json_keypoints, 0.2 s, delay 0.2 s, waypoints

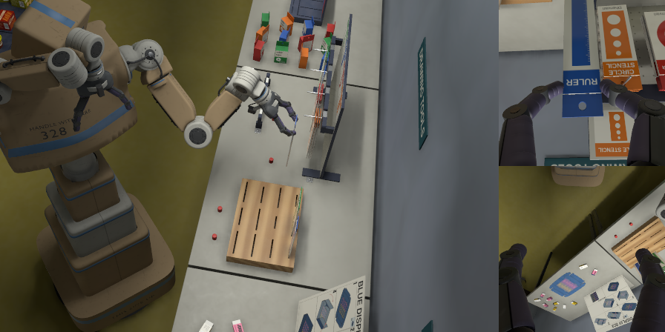R 252 48 537, 9 0 -100, 0 100 0, 126, tips 0 -74 146, 0 74 147. L 384 618 288, 49 52 -71, -73 68 -1, 41, tips 0 29 146, 0 -28 146. Base. Camera 1239 -230 1729, -45 36 -82, 54 84 7
{"right": {"points": [241.3, 48.6, 656.6, 252.4, -24.6, 537.2, 252.4, 121.5, 537.0], "thumb": [0.0, -74.4, 146.1], "index": [0.0, 73.6, 146.7]}, "left": {"points": [325.3, 556.5, 372.9, 361.3, 639.1, 288.0, 405.8, 597.9, 288.5], "thumb": [0.0, 28.8, 145.8], "index": [0.0, -28.5, 146.3]}, "base": [0.0, 0.0, 0.000]}

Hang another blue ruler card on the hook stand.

{"right": {"points": [242.9, 48.7, 657.0, 252.7, -24.5, 537.5, 252.7, 121.6, 537.3]}, "left": {"points": [244.5, 625.8, 351.4, 284.6, 704.3, 266.8, 318.7, 673.4, 266.8], "thumb": [0.0, 19.2, 143.5], "index": [0.0, -13.7, 142.6]}, "base": [0.4, 0.4, 0.000]}
